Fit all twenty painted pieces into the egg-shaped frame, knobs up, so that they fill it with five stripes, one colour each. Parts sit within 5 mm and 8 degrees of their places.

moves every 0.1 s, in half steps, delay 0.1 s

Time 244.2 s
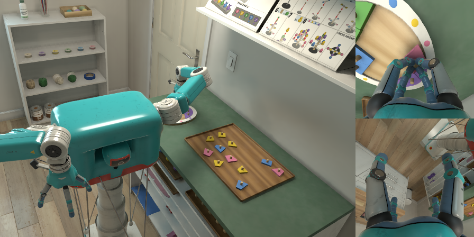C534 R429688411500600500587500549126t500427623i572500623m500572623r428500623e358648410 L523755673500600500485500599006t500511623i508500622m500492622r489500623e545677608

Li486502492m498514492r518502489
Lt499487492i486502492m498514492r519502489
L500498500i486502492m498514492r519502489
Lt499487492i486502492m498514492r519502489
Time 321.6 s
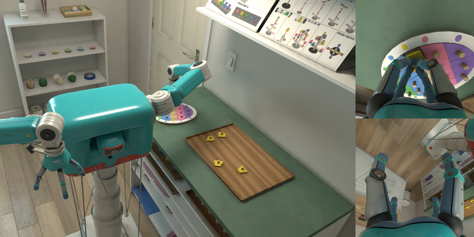C534 R420688427500600500587500549126t500427623i572500623m500572623r428500623e349648427 L511756675500600500592500538006t500509623i508500622m500490623r489500623e544673617

L500504502500498500500m498519488
L500508502498496500500m498519488
L498512502498496500500m498519488
L498514502t499487492m498519488
L500510502t499487492m498519488
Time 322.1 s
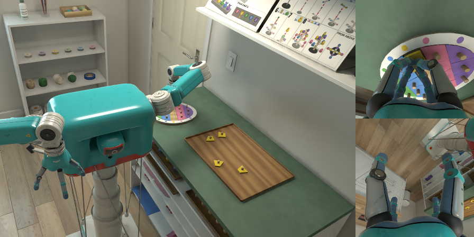C534 R420688427500600500587500549126t500427623i572500623m500572623r428500623e349648427 L511757675500600500591500540006t500509623i508500622m500490623r489500623e543673618

L501506504500502500500t499487492m498519488
L499502504t499487492m498519488
L499502504t499487492m498519488
Lt499487492m498519488
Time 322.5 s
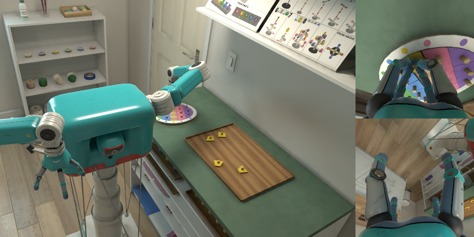C534 R420688427500600500587500549126t500427623i572500623m500572623r428500623e349648427 L511759676500600500592500540006t500509623i508500622m500490623r489500623e543674619

L500500500t499487492m498519488
L500500500m498519488
Lt499487493m498519488
Lt499487493m498519488
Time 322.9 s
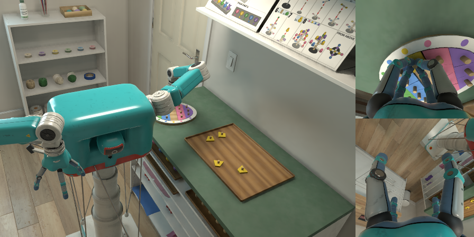C534 R420688427500600500587500549126t500427623i572500623m500572623r428500623e349648427 L510760676500600500592500540006t500509623i508500622m500490623r489500623e542674619

Lt499487493m498519488
Lt499490495i489500494m498515492r514500492
Lt500497498i496500498m499505498r505500498
Lt500501500i501500500m500499500r499500500
Lt500502500i502500500m500498500r498500500
Lt500503500i503500500m500497500r497500500
Lt500504500i504500500m500496500r496500500
hold
